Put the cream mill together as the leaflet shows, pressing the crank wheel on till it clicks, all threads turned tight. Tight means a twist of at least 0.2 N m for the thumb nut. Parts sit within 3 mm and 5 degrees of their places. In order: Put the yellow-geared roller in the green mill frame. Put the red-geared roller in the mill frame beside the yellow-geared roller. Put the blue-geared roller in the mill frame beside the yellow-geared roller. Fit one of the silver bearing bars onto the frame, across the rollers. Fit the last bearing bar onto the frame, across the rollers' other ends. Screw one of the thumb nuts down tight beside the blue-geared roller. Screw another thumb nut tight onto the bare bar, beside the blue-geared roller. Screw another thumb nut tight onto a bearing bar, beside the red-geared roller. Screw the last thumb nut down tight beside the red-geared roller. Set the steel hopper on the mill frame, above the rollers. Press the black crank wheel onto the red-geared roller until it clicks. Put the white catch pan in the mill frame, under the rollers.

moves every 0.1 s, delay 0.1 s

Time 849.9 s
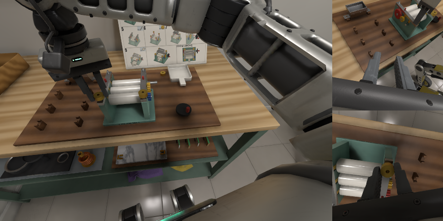C550 R451561316500600500405500469024e522517325 L394534284544564563582500442026e377534187 E481550

R500501500500557500500
R500501500500557500500
R500501500500557500500
R500501500500558500500
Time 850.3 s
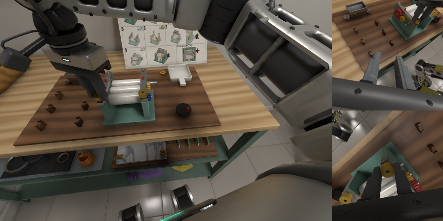C550 R451561316500600500414500551024e522515324 L394534284544564563582500442026e377534187 E481550

R500501500500558500500
R500501500500557500500
R500501500499557500500e502492499
R500501500499557500500
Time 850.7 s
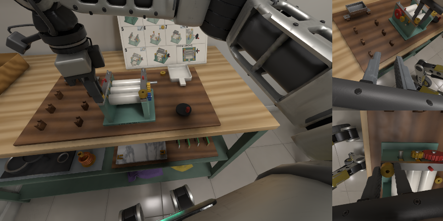C550 R451561316500600500484500599024e523513324 L394534284544564563582500442026e377534187 E481550

R500501500500557500500
R500501500500557500500
R500501500499557500500
R500501500499557500500
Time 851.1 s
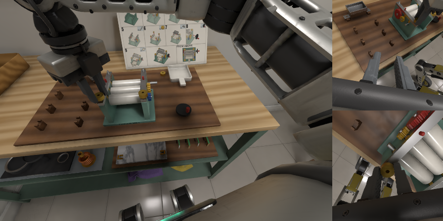C550 R451561316500600500565500576024e523510323 L394534284544564563582500442026e377534187 E481550

R500501500500557500500
R500501500500557500500
R500501500499556500500
R500501500499556500500
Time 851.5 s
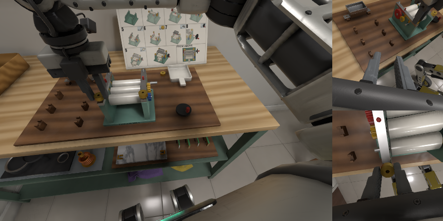C550 R451561316500600500600500499024e523507323 L394534284544564563582500442026e377534187 E481550

R500501500500557500500
R500501500500557500500
R500501500500553500500
R500501500500533500500
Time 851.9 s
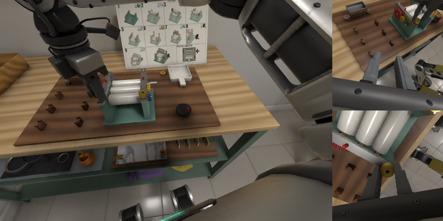C550 R451561316499600500557500418024e524503321 L394534284544564563582500442026e377534187 E481550

R500501500500507500510
R500501500500478500507
R500500500500455500500
R500499500500445500500
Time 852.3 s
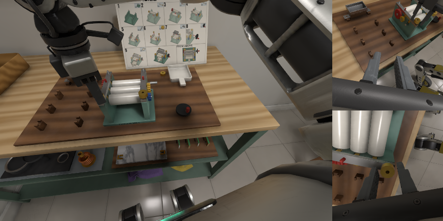C550 R451562316500600500569500427031e524504322 L394534284544564563582500442026e377534187 E481550

R500500500500444500500
R500500500500444501500
R500500500500444501500
R500500500501444500500
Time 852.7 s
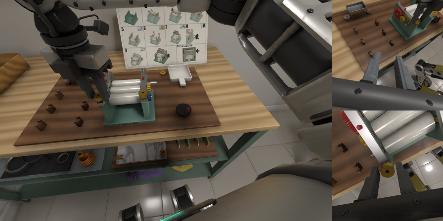C550 R451561316499600499600501504031e524509323 L394534284544564563582500442026e377534187 E481550

R499500500501443500500
R500500500500443500500
R500500500500444500500
R500500500500444500500
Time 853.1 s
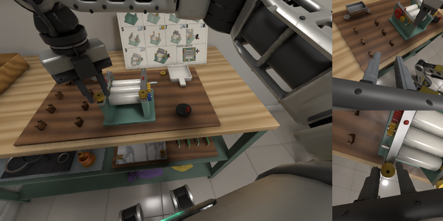C550 R451561316500600499561500579031e523512324 L394534284544564563582500442026e377534187 E481550

R500500500501444500500
R500501500500444500500
R500500500500444500500
R500500501500444500500
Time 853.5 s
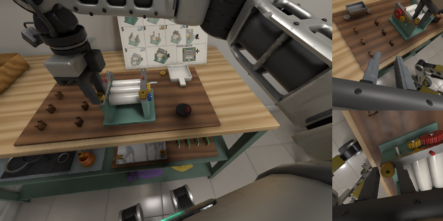C550 R451561316500600500481500598031e522515324 L394534284544564563582500442026e377534187 E481550

R500500500500444500500
R499500500500444500500
R500500500500444500500
R500500500500444500500
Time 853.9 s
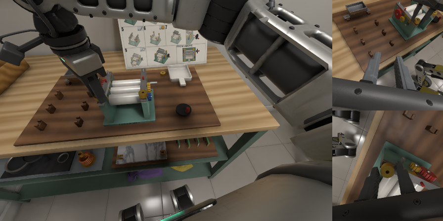C550 R451561316500600500413500550031e522517325 L394534284544564563582500442026e377534187 E481550

R500500500500443501500
R500500500500443500500
R500500500501444500500
R499500500500444500500
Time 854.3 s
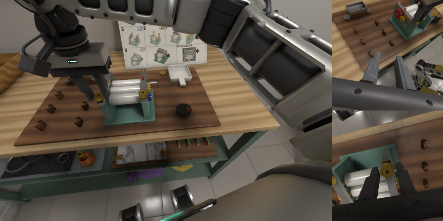C550 R451561316500600500406500466031e522519325 L394534284544564563582500442026e377534187 E481550

R500500500500448500500
R500501500500468500500
R500500500500489500500
hold
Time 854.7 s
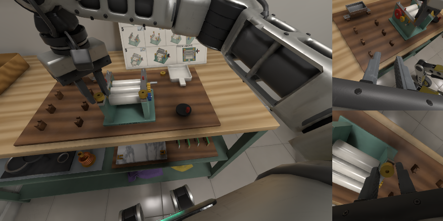C550 R451562316499600500442500419031e522520325 L394534284544564563582500442026e377534187 E481550

hold
R500500500500524500469
R500501500500548500500
R500501500500556500500
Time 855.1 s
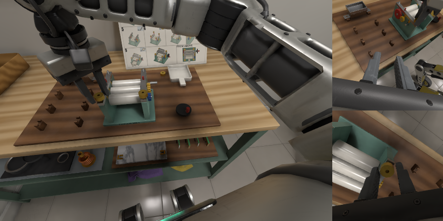C550 R451561316499600500424500435023e522519325 L394534284544564563582500442026e377534187 E481550

R500501499500556500500e500493499
R499501499500556500500
R499501500499556500500
R499501500499556500500
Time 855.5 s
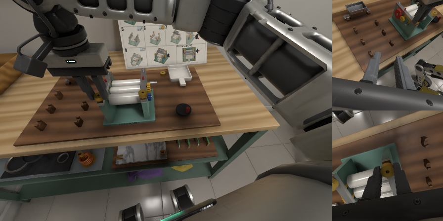C550 R451561316500600501401500515022e522516325 L394534284544564563582500442026e377534187 E481550

R499501500500556500500
R499501500500557500500
R499501500500557500500
R499501500500556501500
